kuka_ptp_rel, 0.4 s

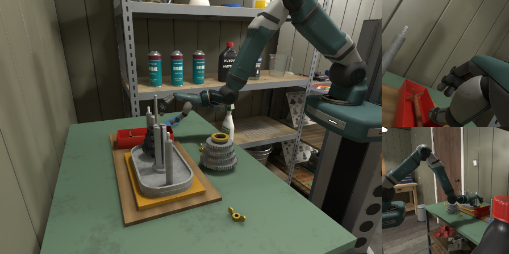R joints 4 41 116 -55 12, 706 -27 889, 67 7 -74, 74 -22 64, 32, tips 16 22 124, 24 69 126, 6 70 125. Torso joints 566. Camera 716 764 1176, -11 -92 -38, -99 12 1

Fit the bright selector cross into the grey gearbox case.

PTP_REL {A1 0.31, A2 -6.98, A3 -0.04, A4 9.38, A5 -3.85}
GRIP(29.6)
SET_thumb({thumb_x -0.1, thumb_y 1.3, thumb_z -0.2})
